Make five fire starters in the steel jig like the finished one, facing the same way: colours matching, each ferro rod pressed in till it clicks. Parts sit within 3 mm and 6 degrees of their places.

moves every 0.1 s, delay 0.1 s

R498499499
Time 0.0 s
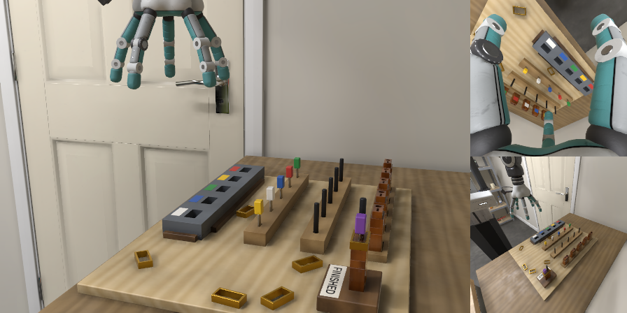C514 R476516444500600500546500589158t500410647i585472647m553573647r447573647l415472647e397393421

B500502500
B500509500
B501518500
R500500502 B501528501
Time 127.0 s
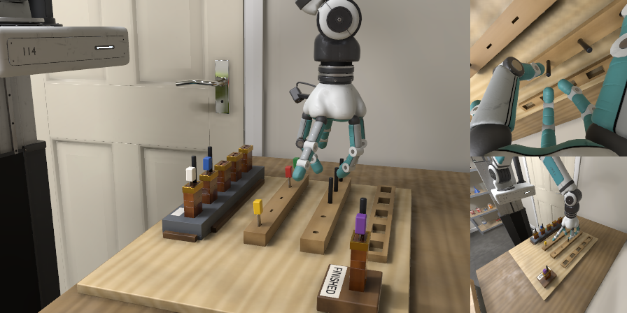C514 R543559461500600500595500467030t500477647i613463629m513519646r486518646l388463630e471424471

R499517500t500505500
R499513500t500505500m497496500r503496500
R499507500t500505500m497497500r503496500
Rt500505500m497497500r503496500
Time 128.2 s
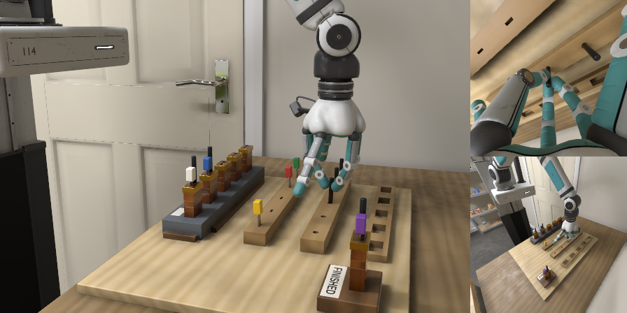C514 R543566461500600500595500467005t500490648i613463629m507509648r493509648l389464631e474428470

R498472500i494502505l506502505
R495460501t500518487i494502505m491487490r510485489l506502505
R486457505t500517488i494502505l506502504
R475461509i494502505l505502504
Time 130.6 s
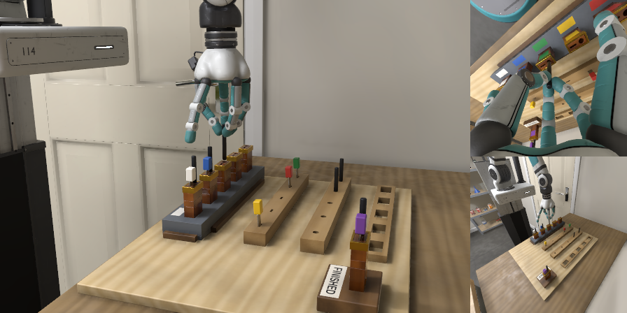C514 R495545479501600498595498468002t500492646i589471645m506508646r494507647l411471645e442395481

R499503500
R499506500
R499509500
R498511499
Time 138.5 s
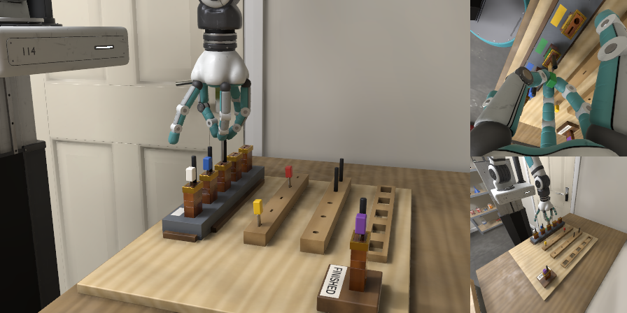C514 R493545475499600505575504434008t500490647i589471645m509511647r494509647l410471645e442395477

hold
R497500500499503499500
R497500501497505498500
R497501501
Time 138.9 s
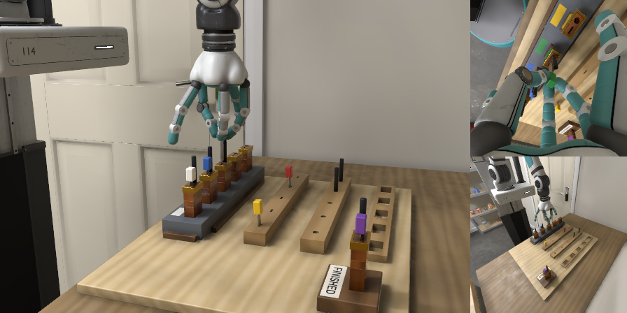C514 R493546475500600504573503432008t500490646i589471645m509511647r494509647l411471645e442395477

R498502500499501499500
R499504499
R499505499
hold
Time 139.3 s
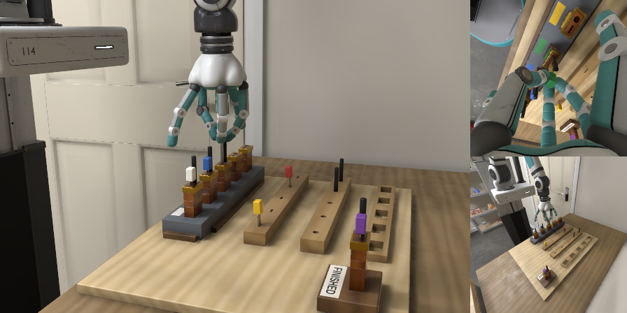C514 R493547475501600502572501431008t500490646i589471645m509511647r494509647l411471645e443395478

hold
hold
hold
R498508500
R498516500
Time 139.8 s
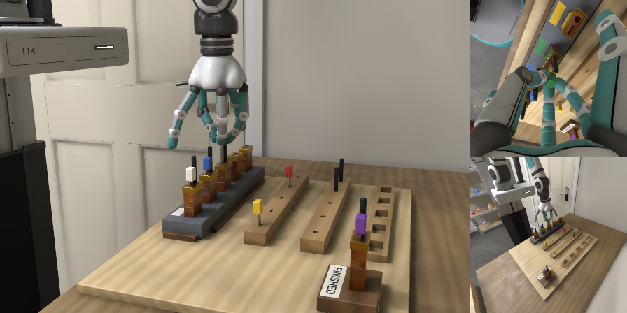C514 R493548475501600502572501431008t500490646i589471645m509511647r494509647l411471645e443396478

R499517499
R499513499
R498507499
hold
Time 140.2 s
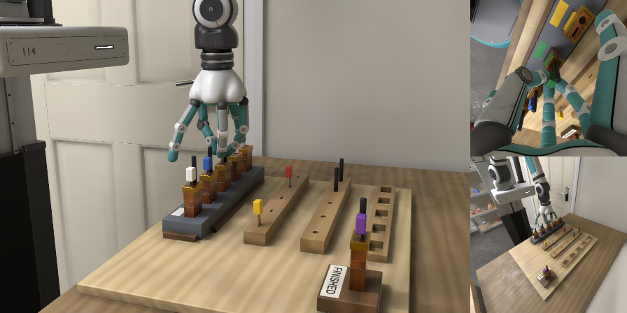C514 R493554475501600502572501431008t500490646i589471645m509511647r494509647l411471645e449400477

R499499500
hold
hold
hold
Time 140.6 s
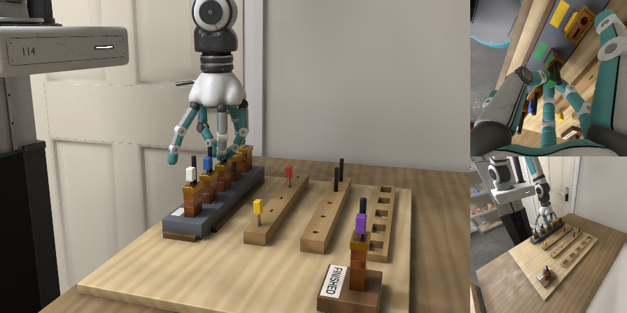C514 R493555475501600502572501431008t500490646i589471645m509511647r494509647l411471645e449400477

Rt500504498m497496497r503497498
R499500499t500499500m500499500r500499500
Rm500501500r500501500
Rm500501500r499501500
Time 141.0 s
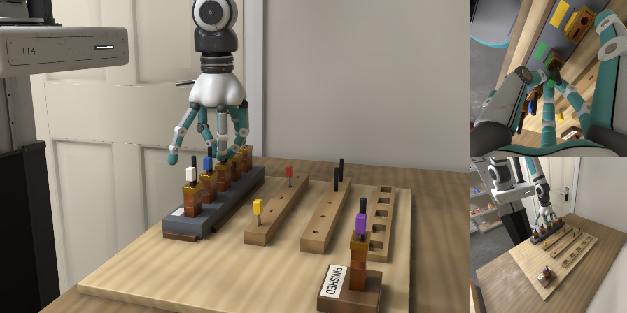C514 R493555475501600502572501431010t500488647i589471645m510512647r493509647l411471645e450400477

Rt500500499m500501500
R498498500t500499500i502500499m501501500r499502500l498499499
R498489500t500494500i503499499m503504500r497505500l497499499
R500478500t500491500i513496493m505507499r495507499l487496493
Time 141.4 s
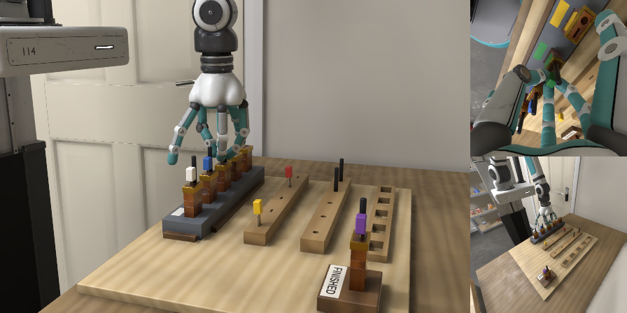C514 R493555475501600502572501431013t500487646i590471644m510513647r492511647l410471645e450400477

R504469500500499500500t500491500i516495490r494507500l484495490
R512468500500498500500i515495490m502504500r496505500l485495490
R529481500500495500500i511496491m500501500l489496491
R544498501500492500500i507498494l492497494
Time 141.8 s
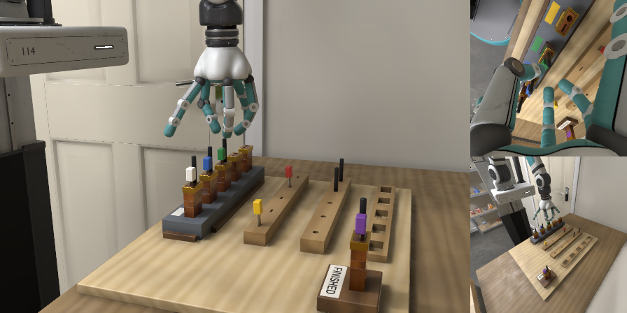C514 R497543475502600502574500432030t500478646i607465634m514519646r487518646l394466635e441395478

R551507501500490501500i504499496m499499500
R552507501499488500500i503499498l497499497
R552506501499487500500l499500499
R551507502499487500500
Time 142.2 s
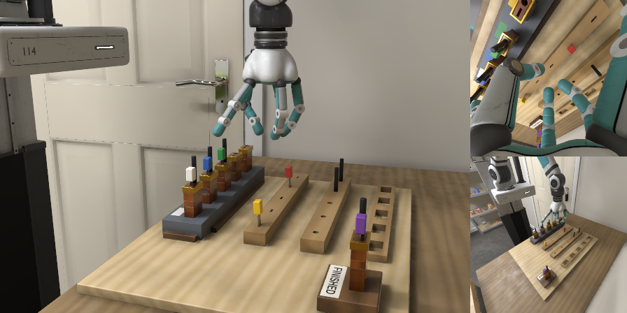C514 R519545476500600502584501445030t500477646i612463629m513519646r487519647l388463630e453402478

R550510501499487499500
R548512501499488499500
R541516501500490499500
R532519501500492499500
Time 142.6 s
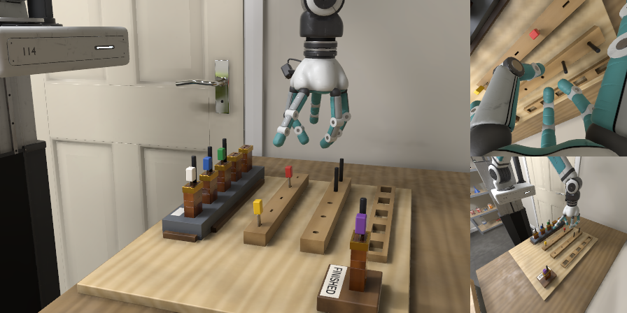C514 R538549477499600500591501459030t500477646i613463629m513519646r487519647l387463629e466415479

R519520501500495499500
R508517500
R501510500500499499500
hold
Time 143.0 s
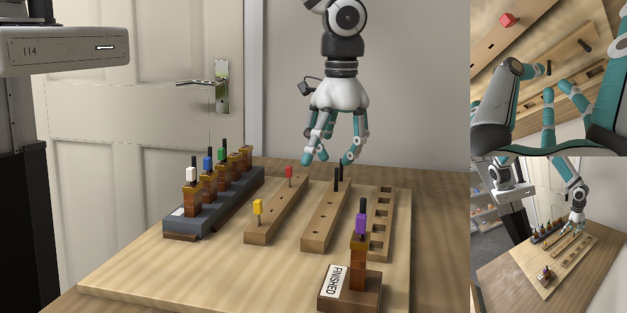C514 R548558477500600500594500467030t500477646i613463629m513519646r487519647l387463629e473426479

hold
hold
R499508499t500501500m500499500r501499500
R500517499t500505500m498496500r503496500
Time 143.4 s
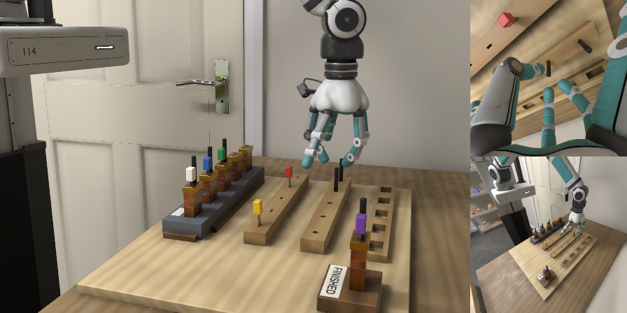C514 R549559477500600500595500468029t500477646i613463629m513519646r487519647l387463629e474427479

R499517499
R499511500t500505500m497497500r503496500
R499504500t500505500m497496500r503496500
Rt500505500m497497500r503496500
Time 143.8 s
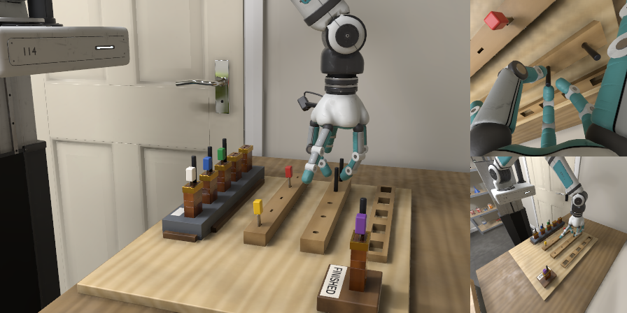C514 R549566477500600500595500468020t500483647i613463629m511515646r490515647l387463629e476431479

Rt500505500m497496500r503496500
Rt500505500m497496500r503495500
Rt500505500m497496500r503495500
Rt500505500m497496500r503495500
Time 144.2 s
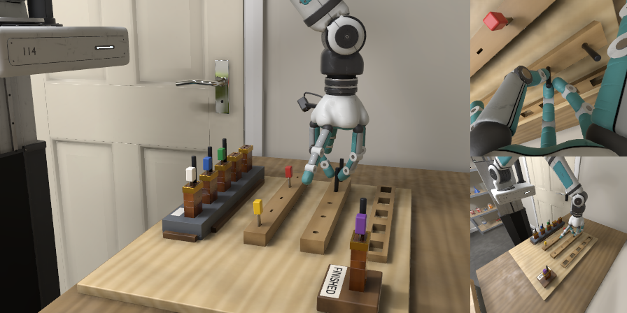C514 R549566477500600500595500468008t500489647i613463629m508511647r493510647l387463629e476431479

Rt500501500m497495500r502498500
R498497500t500502499m499499499r502497498
R498489500t500511493i498501502m494492494r507491493l502501502
R499478500t500521487i495502505m490487489r511485488l506502505
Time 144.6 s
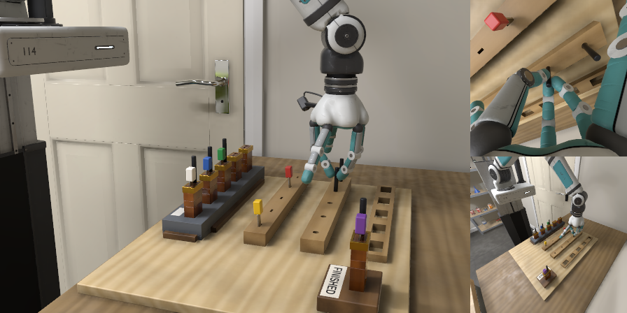C514 R549565477500600500595500468005t500490648i613463629m507509647r493508648l387463629e476431479

R497465500t500520487i494502505
R492458502t500518488i494502505l506502505
R481458506i494502505l506502505
R469465511i494502505l506502505
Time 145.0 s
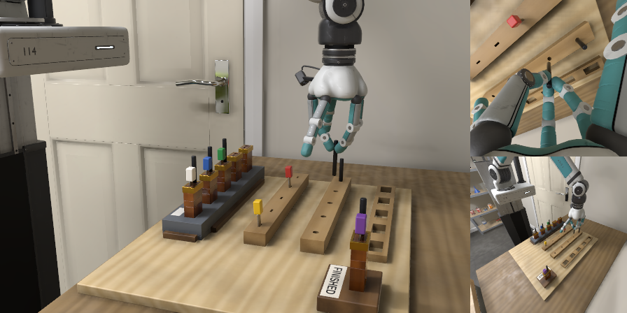C514 R547550478501600500595500468002t500492647i606466635m506508647r494508647l394466635e471422479

R459475515i494502505l506502504
R454484517t500520486m489485488r511484487l506502504
R451492518500501501500t500521485m489484487r512483487l507502504
R451497518t500523483m487483485r513481485l507502504
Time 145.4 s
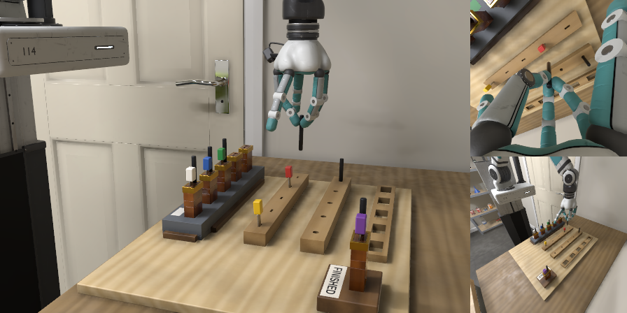C514 R529541485501600500595499467002t500492646i600467640m506508647r494508647l401468640e458407482

R451499519t500524482m487482485r514481484l507502504
R453500518l506502503
R458500516
R464501513
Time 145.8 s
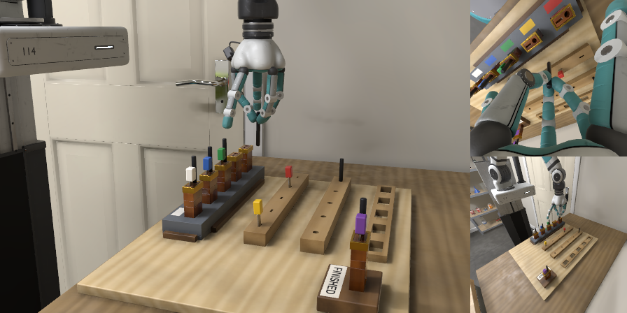C514 R509541493500600500594500467002t500492646i600468640m506508646r495507647l409470644e448399486

R475505508
R486508504
R494506501
hold
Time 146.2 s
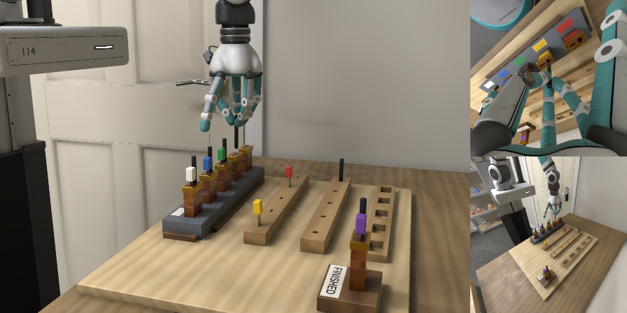C514 R500544496500600500594500467002t500492646i600468640m506508646r495507647l410471645e444396488

hold
hold
R499501500499500499500
R499502500499500498500
R498502499
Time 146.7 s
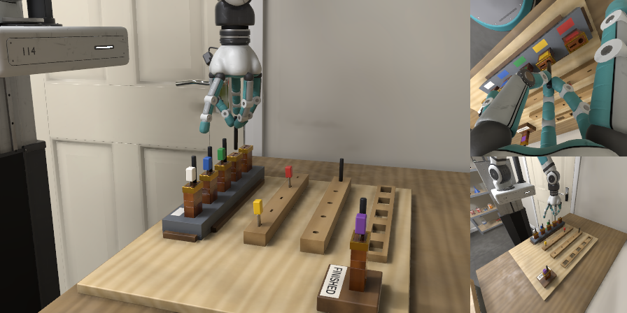C514 R500544496500600500594500467002t500492646i600468640m506508646r495507647l410471645e444397488

R498502499
R498503499
R499503500
R499507500m487482484r513480484l501500501
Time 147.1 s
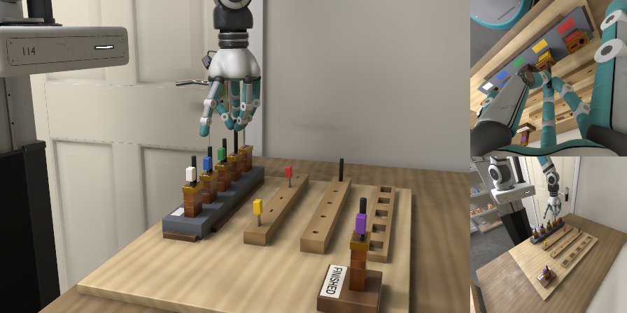C514 R500546496501600499594498467002t500492646i600468640m506508646r495507647l410471645e445397488

R499511499
R499511499
R499509499
R499508500
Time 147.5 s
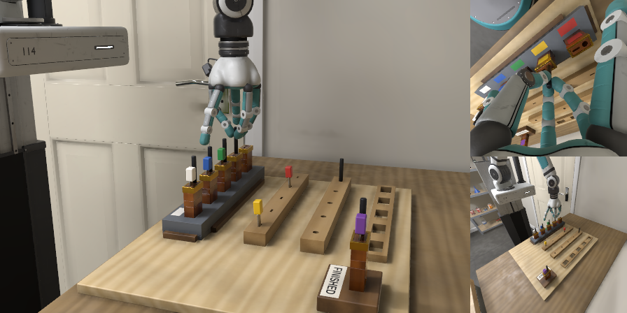C514 R500550496501600499594499467002t500492646i600468640m506508646r494507647l411471645e448399489

R498508500
R498506500
R498506499499500500500
hold
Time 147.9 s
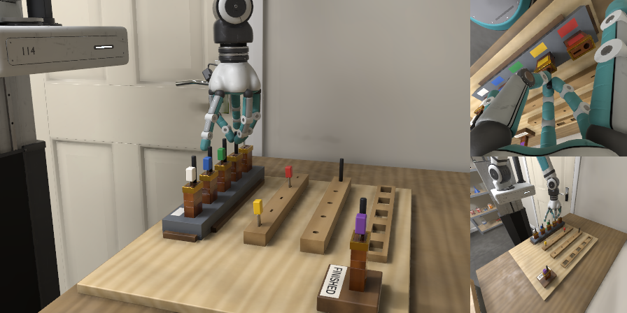C514 R500552496502600499594498467002t500492646i600468640m506508646r494507647l411471646e450401489

hold
R498499499
R498493499
R499493500
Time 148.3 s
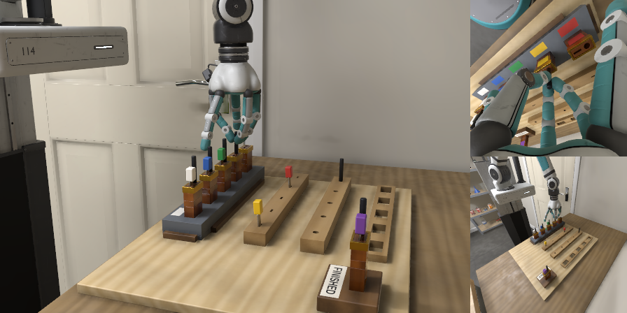C514 R500552496502600498594498467002t500493646i600468640m506508646r494507647l411471646e450401489

hold
hold
hold
R499502499t500512492m493490493r507490493
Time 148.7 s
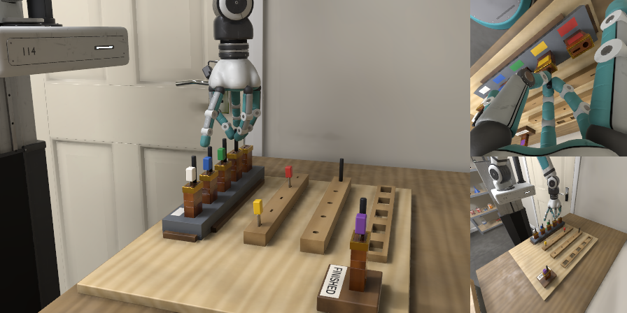C514 R500551496501600498594498467002t500492646i600468640m506508646r494507647l411471646e449400489

R498504499t500499500m500499500r500499500
R498503499m500501500r500501500
R499500500m500501500r500501500
Rt500500499m500501499r499501499
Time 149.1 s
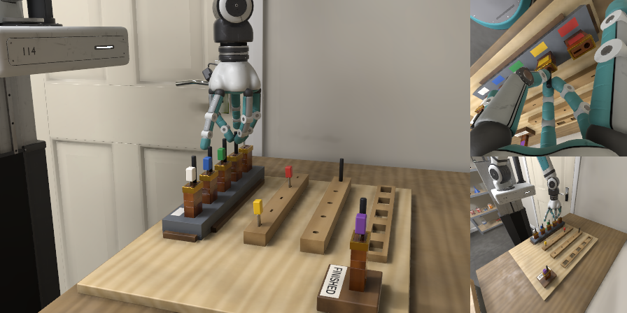C514 R500552496502600498594498467005t500490647i600468640m507509647r493508647l411471646e450400489

R499498500
R498488499t500495499i501500499m503504499r497504499l498500499
R499478496t500490500i507498495m506508500r494508500l488496493
R501477480501502500500t500488500m508510500r494510500l487496492
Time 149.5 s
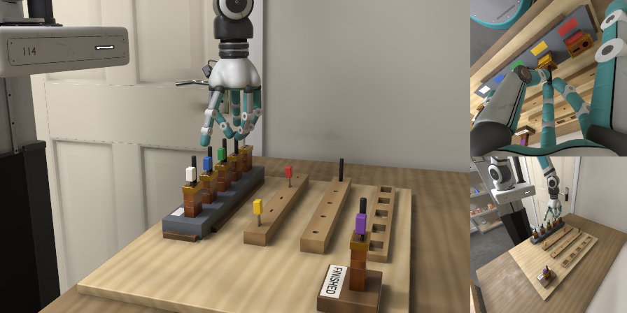C514 R500549496502600498594498467011t500487646i600468640m508511646r492510646l410471645e448399489

R504483463501505500500t500490501i508497493m506509501r494509500l487496492
R507490451500507500500i507498494m503505501r497505500l488496491
R507496446500508501500i506498494m501501500l489496491
R507498444500510501500m500500501
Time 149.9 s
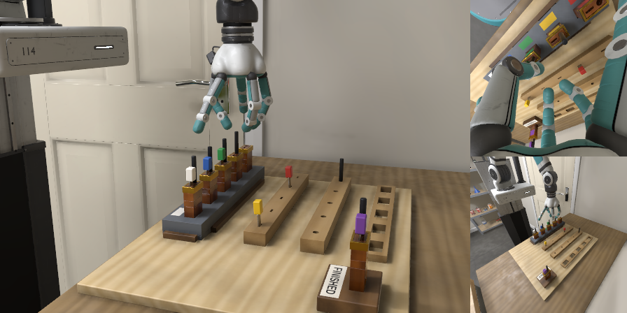C514 R503543480501600499592499460033t500476647i609465633m515521646r486520646l394465635e444396482

R507499444500511500500i503499497
R507502445500511500500
R506505446500511500500l499500499
R506511447500510500500l499500499
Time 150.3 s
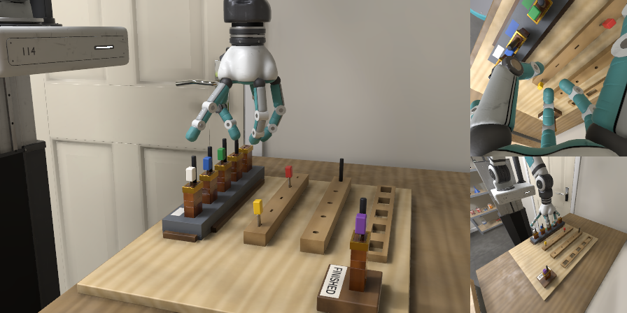C514 R506544456500600500584500446034t500475647i613463629m515520647r486520646l388463630e446398471

R507517450499509500500
R505525461499508500500
R503530473499506500500
R500528485500504499500
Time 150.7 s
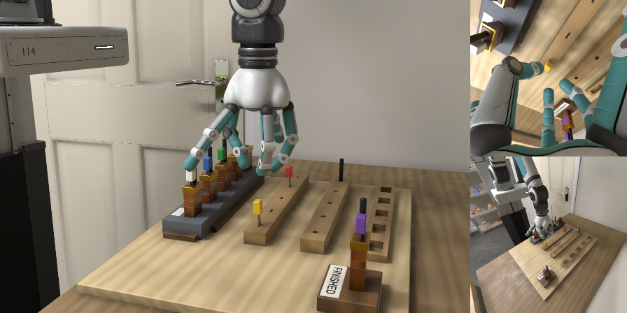C514 R509552437500600501576501435034t500475647i613463629m515520647r486520646l387463629e453406460

R499521494500502499500
R499511499
hold
hold
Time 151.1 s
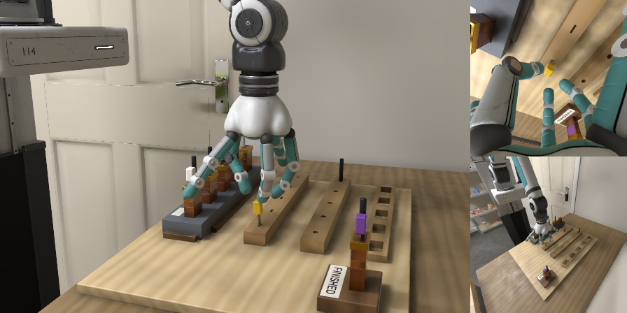C514 R509560434500600501574500433034t500475647i613463629m515520647r486520646l387463629e458412456

hold
R498507500t500502499m498498499r501499500
R498515500t500506499m496495499r503496500
R498516500t500505500
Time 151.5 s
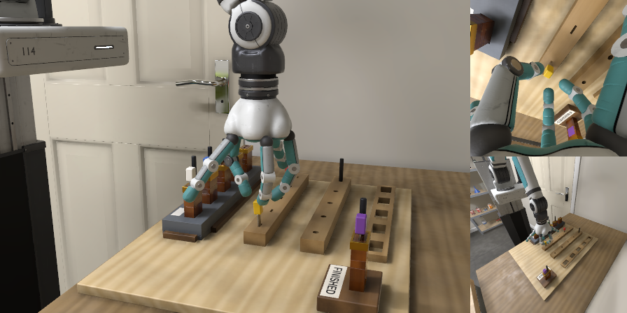C514 R509562435500600500575500433032t500476646i613463629m514520647r486519646l387463629e458413455

R499510500t500504500m497496500r503496500
R498504500t500504500m497496500r503496500
Rt500504500m497496500r503496500
Rt500504500m497496500r503496500
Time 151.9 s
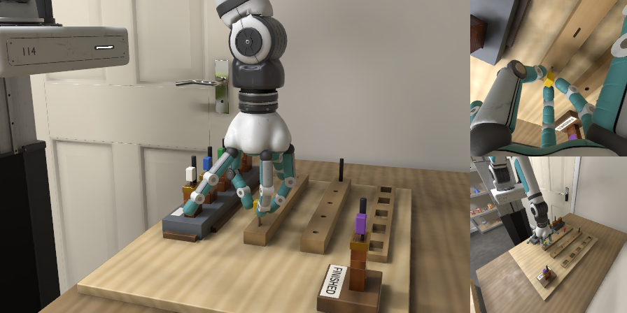C514 R509567435500600500575500433021t500482646i613463629m511515647r489515647l387463629e461416454

Rt500504500m497496500r503496500
Rt500504500m497496500r503496500
R499497500t500505500m497495500r503496500
R499488500t500501499m499499499r501499499
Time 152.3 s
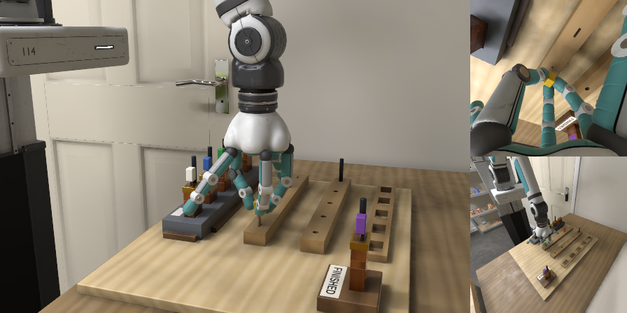C514 R509566435500600500575500433011t500486647i613463629m508511647r492511647l387463629e461416454

R499477500t500504497i498500502m497496497r503497497l501500501
R498464502t500507495i496501504m496494495r504494495l505502504
R497456507t500509495i494502505m495493495r505493496l506502505
R495461523i494502505r504494496l506502505
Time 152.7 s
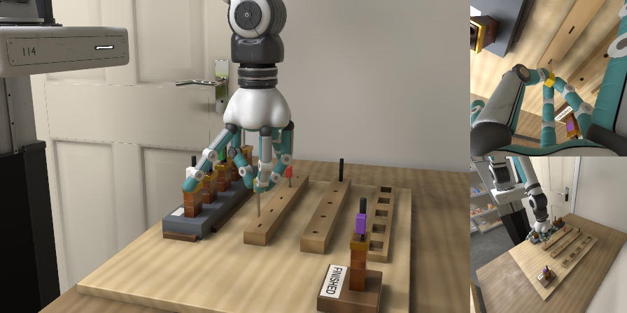C514 R509555436501600500575500433009t500487646i611464631m507510647r493510646l390464631e456410457

R492473539501500501500i494502505l506502505
R490484550502500501500i494502505l506502505
R490491552i494502505r505496497l506502504
R489495553502500500500i494502504l506502504
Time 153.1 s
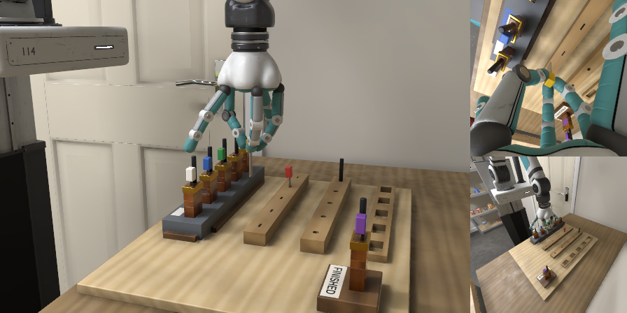C514 R506545453500600501575501433008t500488646i604466637m507510647r493509646l397467637e448401466

R489497553503500501500i494502504l506502504
R489497553i495502503l507502504
R489498552502500500500t500507496i495502503m494493495l507502504
R491498547502500500500l507502504
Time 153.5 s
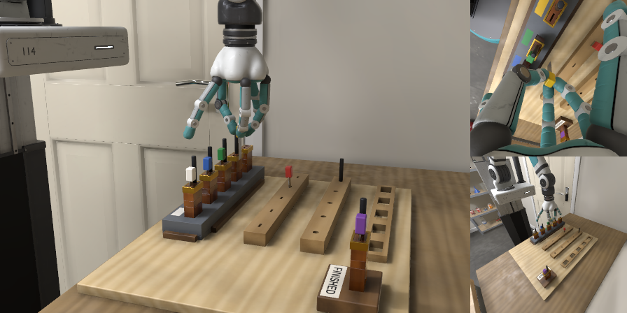C514 R502544476499600503575503433008t500488646i597468641m508510647r493509646l405469642e445397477

R492499539502500500500i496501502l505502503
R494502526
R495505515i497501501
R497504506
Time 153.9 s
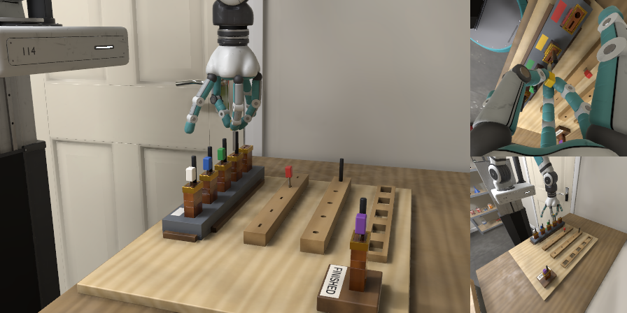C514 R499544491499600505574504433008t500488646i593470644m507510647r493509646l410471645e444396484

R499502501501500500500i497501501
hold
hold
R499499500500502499500
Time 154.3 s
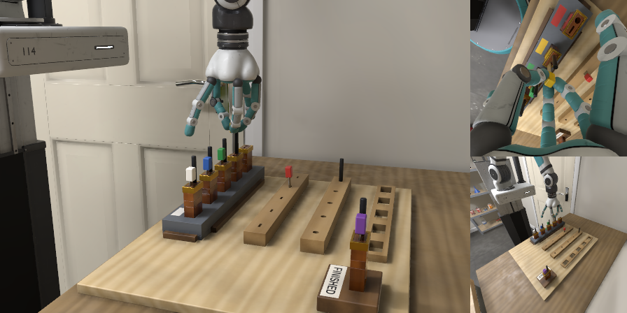C514 R499545492499600506574505433008t500488646i590471645m507510647r493509646l410471645e445397484

R499500500499504499500
R499501500
R499502500499501500500
R499503499
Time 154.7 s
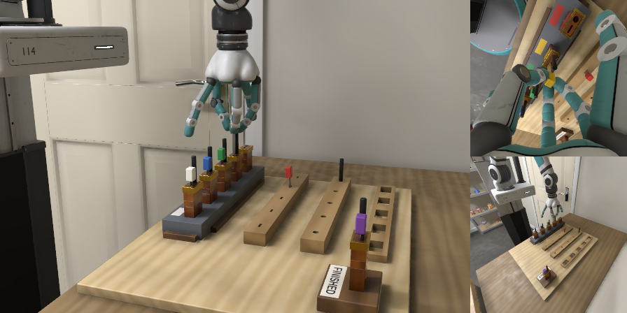C514 R499546492500600505572503431008t500488646i590471645m507510647r493509646l410471645e445397485

R498504499
R498503499
hold
hold
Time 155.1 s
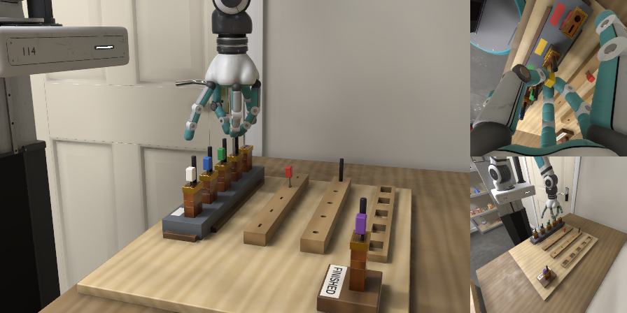C514 R499548492500600504572503430008t500488646i590471645m507510647r493509646l411471645e446398485

R499499500
R499500500
R499507500
R499515499
R499517499m494492495r506497497
R498513500500500499500
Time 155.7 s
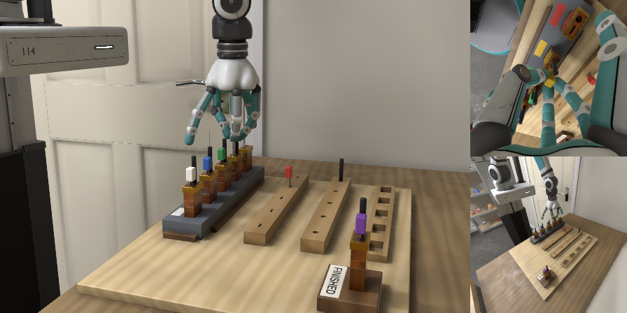C514 R499551492500600504572503431008t500488646i590471645m507510647r493509646l411471645e449400485

R498507500
hold
hold
hold
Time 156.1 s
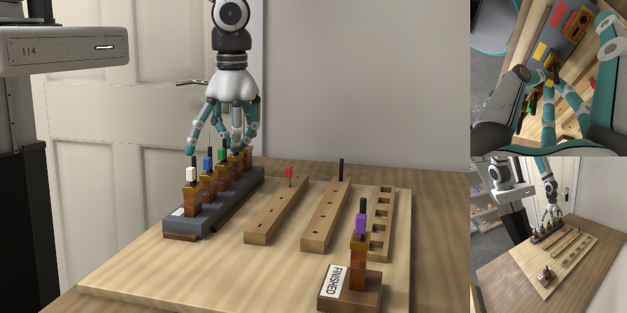C514 R499555492500600504572503430008t500488646i590471645m508510647r493510646l411471645e452402485

Rt500503498m496496497r502498498
R499500500t500499500m500499500r500499500
Rm500501500r500501500
Rm501501500r500501500
Rt500499500m501501500r500502500
